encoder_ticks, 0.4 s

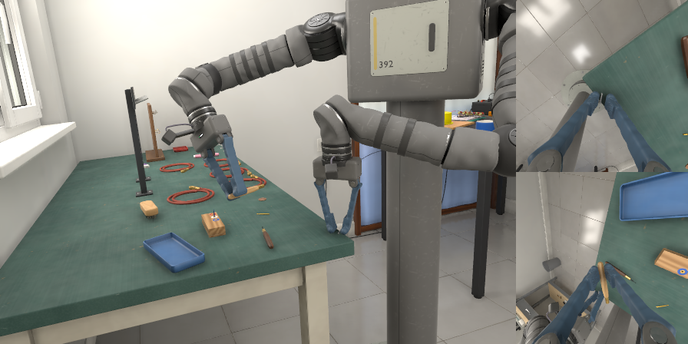R joints 54 66 -63 107 116 -77 -110, 505 -264 129, 13 48 -87, -23 -84 -50, 10. L joints 43 3 -74 100 93 -134 -42, 350 -96 14, 0 -1 -100, 8 -100 1, 13. Camera 1142 213 367, -81 -53 -24, -53 85 -8
2663,2794,1335,3260,3367,1176,793,10,2532,2077,1202,3191,3111,518,1575,13

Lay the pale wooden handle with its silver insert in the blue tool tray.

2663,2794,1335,3260,3367,1176,793,0,2493,2113,1241,3249,3061,564,1525,14
